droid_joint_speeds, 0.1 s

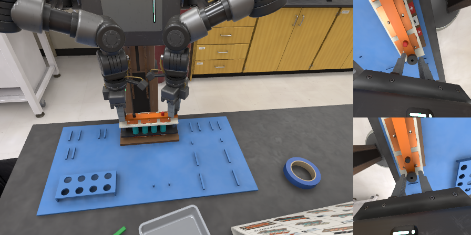R joints 103 8 -110 118 -67 3 109, 408 -65 122, -1 1 -100, 100 1 -1, 33. L joints 108 14 -119 124 -61 1 -110, 409 120 122, 0 0 -100, -81 59 0, 33. Torso joints 835. Base. Camera 1005 12 662, -71 14 -69, 15 99 5

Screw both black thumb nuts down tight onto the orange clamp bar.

[0.04, 0.01, -0.06, -0.01, 0.08, 0.03, -2.10, 0.70, -0.06, 0.05, 0.09, -0.02, -0.07, 0.01, 2.05, 0.70, -0.002, 0.000, 0.000, 0.00]
